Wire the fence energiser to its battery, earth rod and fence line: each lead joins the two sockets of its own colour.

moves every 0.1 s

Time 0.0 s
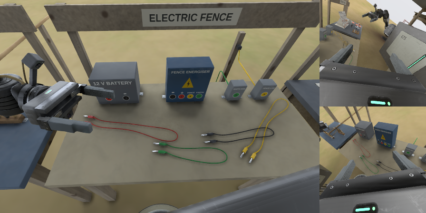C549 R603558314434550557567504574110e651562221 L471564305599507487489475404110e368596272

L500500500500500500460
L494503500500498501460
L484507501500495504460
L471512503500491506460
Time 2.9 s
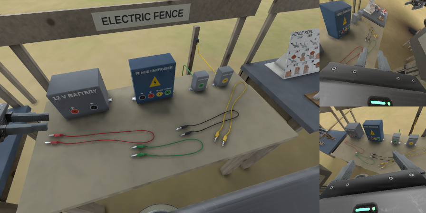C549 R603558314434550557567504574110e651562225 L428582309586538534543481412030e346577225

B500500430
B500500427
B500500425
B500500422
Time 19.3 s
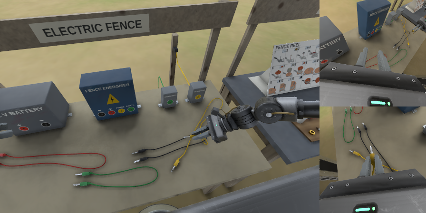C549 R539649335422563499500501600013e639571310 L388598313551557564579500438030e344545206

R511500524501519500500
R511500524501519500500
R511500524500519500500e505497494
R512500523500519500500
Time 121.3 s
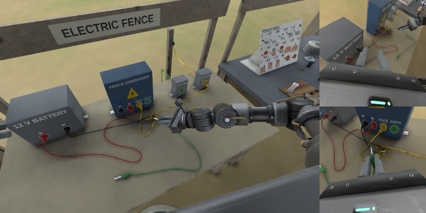C549 R505649358428557539548500588013e617593323 L387597312550557565579501439030e344550204

R539500542500518500500
R540500542500519500500
R540500542500518500500
R540500542501518500500
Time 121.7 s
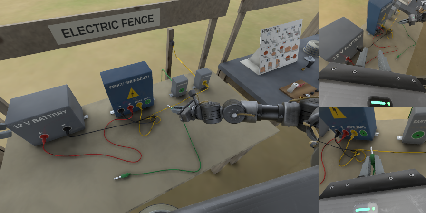C549 R519649373439558555567501574013e622590319 L387597312549557565579501439030e344550204

R540500542501519500500e505493499
R539503542500519500500e501495501
R535507542500518500500
R525514537500514499500
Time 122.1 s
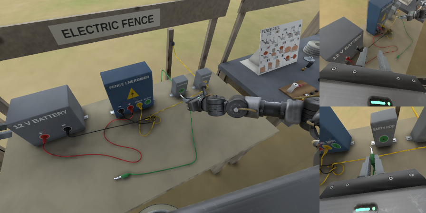C549 R538651394458557570586501551013e623589319 L387598312549557565579501439030e344550204

R514519531500511499500
R505519521
R499515512500502500500
R498508504
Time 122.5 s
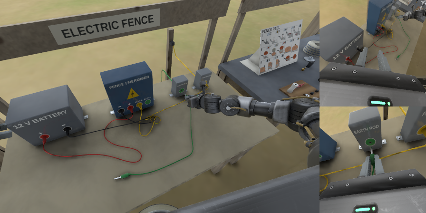C549 R541658404466558574591500542013e618594321 L387598312549557565579501439030e344550204

hold
hold
R499500500
R499500501
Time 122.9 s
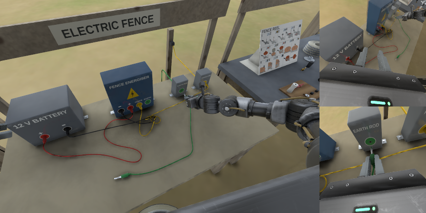C549 R541659404466557574591500542013e617594322 L387598312549557565579501439030e344550204

R498499505
R496497509
R496498510
R496499509
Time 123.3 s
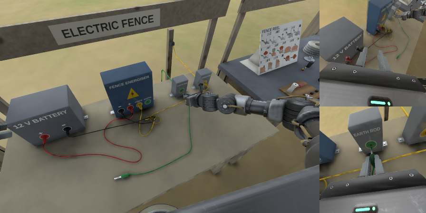C549 R540658406465557574591500542013e615594323 L387598312549557565579501439030e344550204

R496500509
R496499509
hold
R499500502
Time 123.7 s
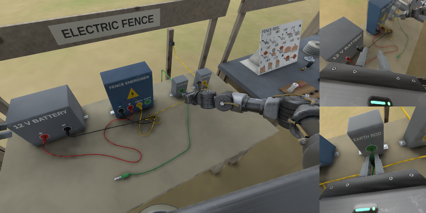C549 R538658410466558574591500542012e612594325 L387598312549557565579501439030e344550204

R500500500
hold
R500500500
R497500505
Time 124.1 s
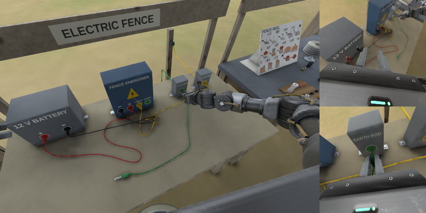C549 R538658410465557574591500542012e612594325 L387598312549557565579501439030e344550204

R495500511
R493500514
R492500515
R492500515
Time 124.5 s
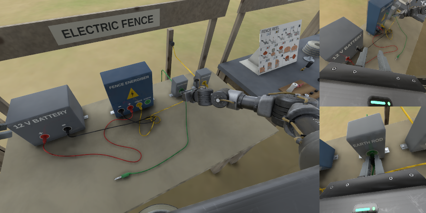C549 R536658415466558574591500542012e608595328 L387598312549557565579501439030e344550205

R493500514
R495499511
R495499511
hold
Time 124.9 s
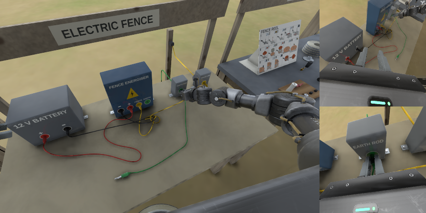C549 R535658416466559573591500543012e606595330 L387598312549557566579501439030e344550205

hold
R498500504
R500500499
R500499498
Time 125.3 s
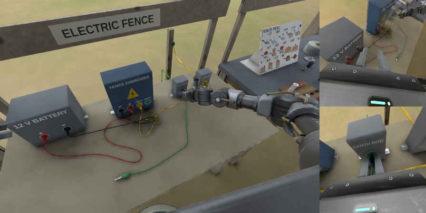C549 R536658414466558574591500542012e608595327 L387598312549557565579501439030e344550204

R499499498
R500499498
R501499498 L501500500
hold
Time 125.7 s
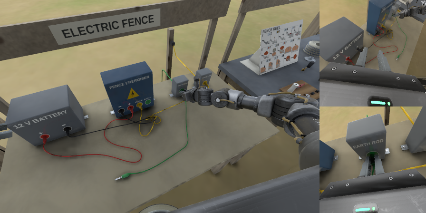C549 R536658415466558574591500542012e609595327 L387598312549557565579501439030e344550204

R500499499 L500499500500501500500 B500500500
hold
hold
hold
R500500500 L500500499
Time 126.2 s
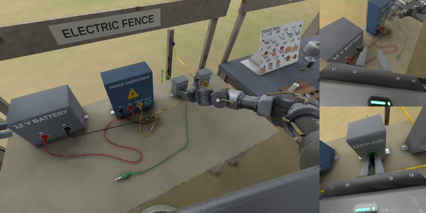C549 R536658415466558574591500542012e609595327 L387598312550557565579501439030e344550204

hold
hold
hold
R500500500500500500518
hold
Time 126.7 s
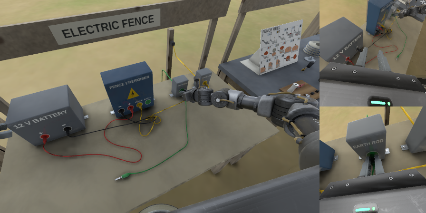C549 R536658415466558574591500542012e609595327 L387598312550557565579501439030e344550204

hold
hold
hold
hold
R503489491
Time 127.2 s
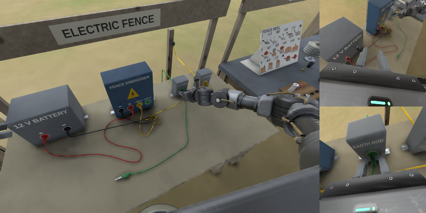C549 R536659415466558574591500542030e608595327 L387598312550557565579501439030e344550204

R505479481500499500500
R501473469500493500500
R492474459500486500500
R483482455500482500500
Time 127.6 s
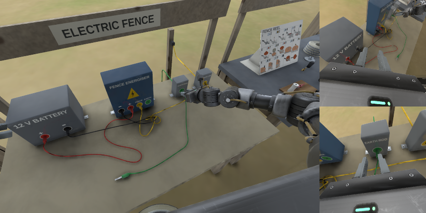C549 R536649403459557571586500551030e618589323 L387598312550557565579501439030e344550205

R475491453500480500500
R470498453500480500500
R468501453500480500500
R468502453499479500500
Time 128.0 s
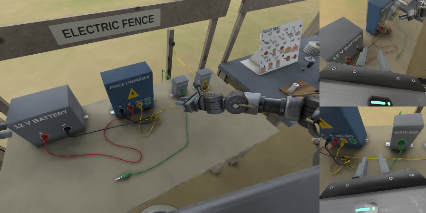C549 R524646383441558556569499573030e623588320 L387598312550557565579501439030e344550204

R469501453499479501500
R470501453500480501500
R469502452500480500500e493502505
R470502454500480500500e490501508
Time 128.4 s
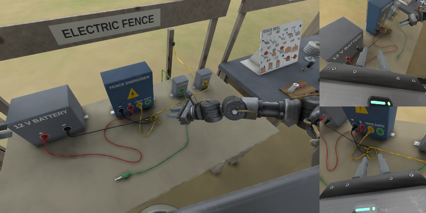C549 R511647363427558536544500590030e621589321 L387598312550557565579501439030e344550205

R470502454499480500500
R470502453499480500500
R471502452500480500500
R472501453500480500500
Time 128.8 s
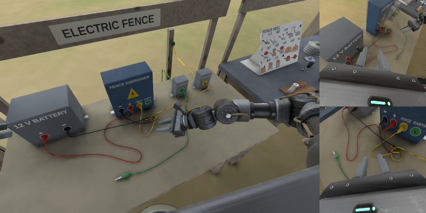C549 R499648343419558514517500599030e615591325 L387598312550557565579501439030e344550204

R471502452500480500500
R471504453500480500500
R472507453500480500500
R475512455500480499500
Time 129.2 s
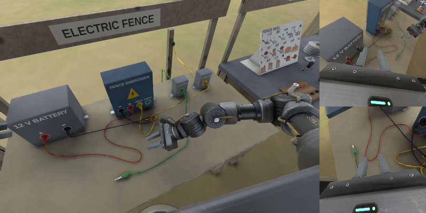C549 R487650323419558490488499599030e604595329 L387598312550557565579501439030e344550204

R477517455499480499500
R481519463499483500500
R485520469500486500500
R489516478500491500500e480508502
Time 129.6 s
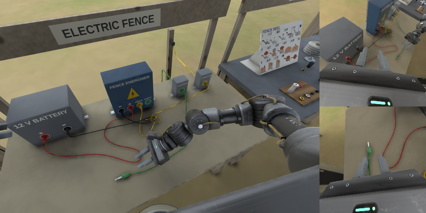C549 R478657307424558470463500593030e591601332 L388598312550557565579501439030e344550204

R493512486
R497506493
hold
hold
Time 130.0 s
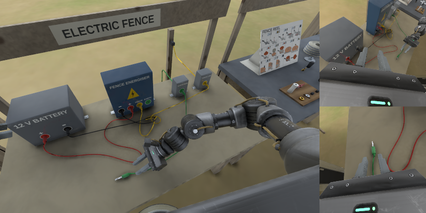C549 R476661303425558467460500592030e588603332 L387598312550557565579501439030e344550205

R500500500
R497501499
R486506495
R475512491501501500500
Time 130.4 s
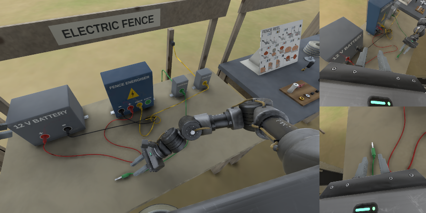C549 R472663301425558467460500592030e586604332 L387598312550557565579501439030e344550204

R474516490
R479516491
R487513495
R493509497500501500500
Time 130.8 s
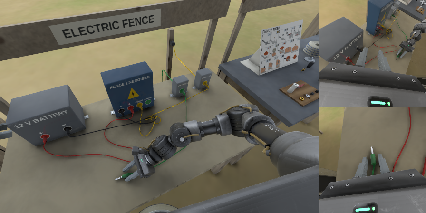C549 R465669298425558468461500592030e577610329 L388598312550557565579501439030e345550205

hold
L501500500
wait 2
R500501500500500500470
hold
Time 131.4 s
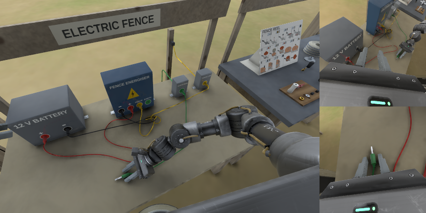C549 R464669298425558469461500592030e576611329 L388598312550557565579501439030e344550205

hold
hold
hold
hold
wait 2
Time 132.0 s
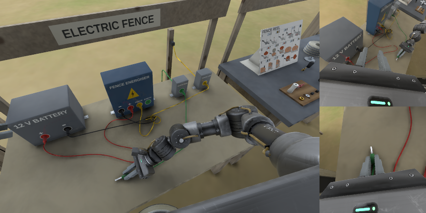C549 R464669298425558468461500592013e576611329 L388598312550557565579501439030e344550205

R500491503
R501481507500503500500
R503472512500509500500
R505469516500515500500
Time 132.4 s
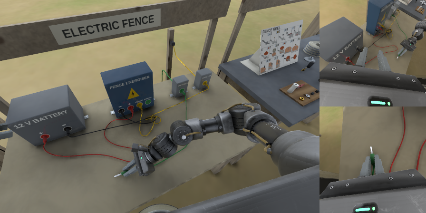C549 R465662301423558473467500594013e579608330 L388598312550557565579500439030e345550204

R507470522500519500500
R509474527500520500500
R510481532500520500500
R511488535500519500500
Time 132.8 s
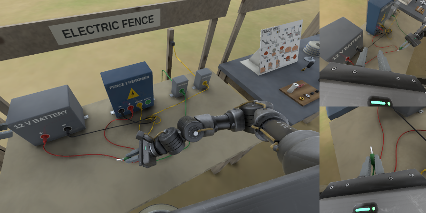C549 R468652310419558493491500600013e587606330 L388598312550557565579501439030e344550205

R513493538500519500500e516497497
R514497538501520500500e514499496
R514499538501520500500
R514500537500519500500
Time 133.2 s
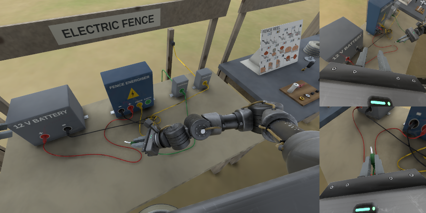C549 R474649328421559519523500597013e593605328 L388598312550557565579501439030e344550204

R514500537500519500500
R515500538500520500500
R515500539500520500500
R515500537501520500500
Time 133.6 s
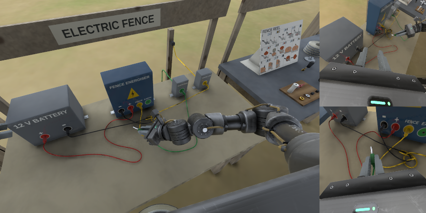C549 R480649344430559540550500587013e596606326 L388598312550557565579501439030e344550205

R516499537501520500500 L500500500
R516499536500519500500
R515500537500519500500
R514502537500520500500
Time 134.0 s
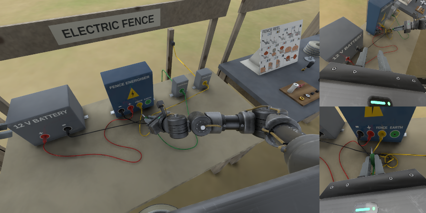C549 R487649360444559559572500569013e595608325 L387598312550557565579501439030e344550205

R514506537500520500500
R512509535500519500500
R507513531501516500500
R503515524501512500500
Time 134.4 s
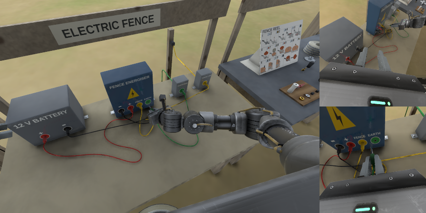C549 R492653375461559571588500547013e589611325 L388598312550557565579501439030e344550205

R500515517500507499500
R497513511
R498508505500500500500
R499503501
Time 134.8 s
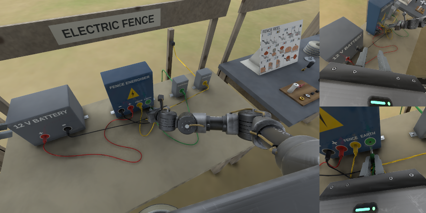C549 R491659380467559574591500542013e585612326 L388598312550557565579501439030e344550204

hold
hold
R499499504
R497498509
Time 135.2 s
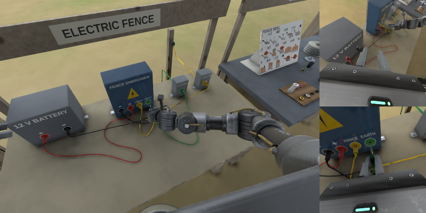C549 R491659381466559574591500542013e585612326 L388598312550557565579501439030e344550205

R496498510
R496499509
R496500509
R496499508
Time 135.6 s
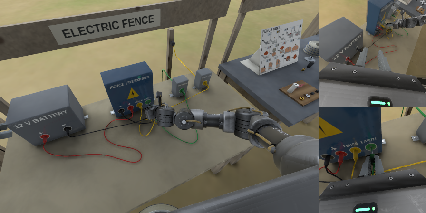C549 R489658386466559574591500542013e582612327 L388598312550557565579501439030e344550205

R498499505
hold
hold
hold
R498500506
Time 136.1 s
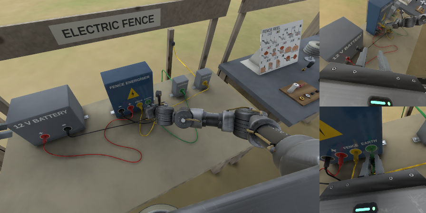C549 R489658386466559573591500542013e581612327 L388598312550557565579501439030e344550204

R495500512
R493500515
R493500516
R493500517
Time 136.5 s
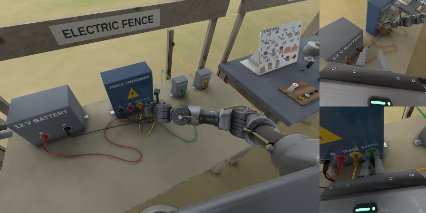C549 R487658390466559573591499542013e578612329 L387598312550557565579501439030e344550205

R492500520
hold
R496499512
hold
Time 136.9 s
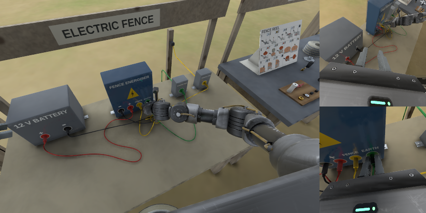C549 R485658393467560573591499542013e576612329 L387598313550557565579501439030e344551206

hold
R499499505
R501499500
R501499499
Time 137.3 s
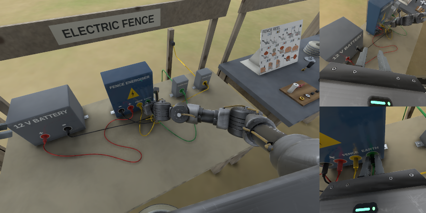C549 R486658391467560573591500542013e578611328 L388598312550557565579501439030e344550204

hold
hold
hold
R500500500500500500500
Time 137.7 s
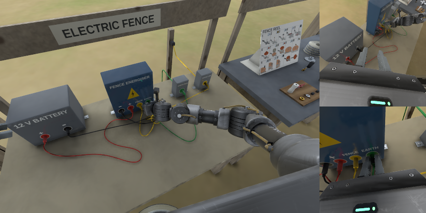C549 R486658392466559573591500542013e578612328 L388598312550557565579501439030e344550205

hold
hold
hold
R501500500500500500518
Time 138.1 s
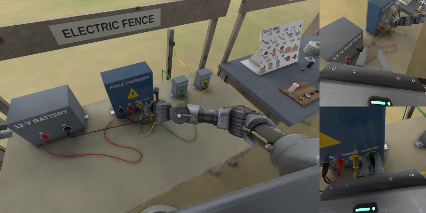C549 R486658392466559573591500542013e578612328 L388598312550557565579501439030e344550205

hold
hold
hold
R499500499
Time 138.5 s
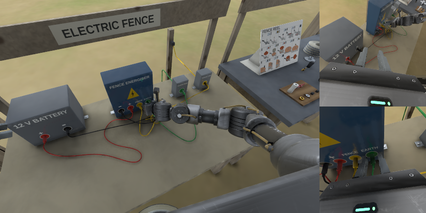C549 R486658392466559573591500542031e578612328 L388598312550557565579501439030e344550205

hold
hold
hold
R504489493501500500500
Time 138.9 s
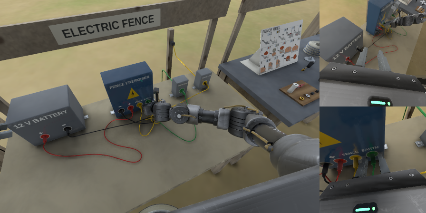C549 R486658391466559573591500542031e578612328 L388598312550557565579501439030e344550205

R508478484501499500500
R512469473501495500500
R514465465500490500500
R516464460500486500500
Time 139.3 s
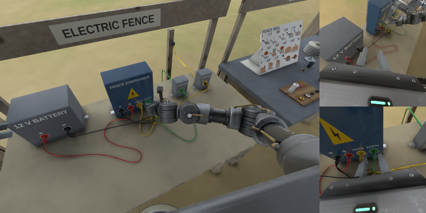C549 R490647381461558571587499548031e588609327 L388598312550557565579501439030e344550205

R516466458500485500500
R517469456500484500500
R517471456499485500500
R516475461499487500500
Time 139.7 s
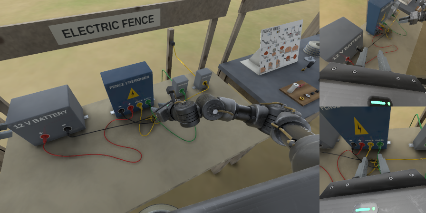C549 R497633363446558561575499566031e602603325 L388598312550557565579501439030e344550205

R513480467499488500500
R509486475499491500500
R506490483500494500500
R503495492
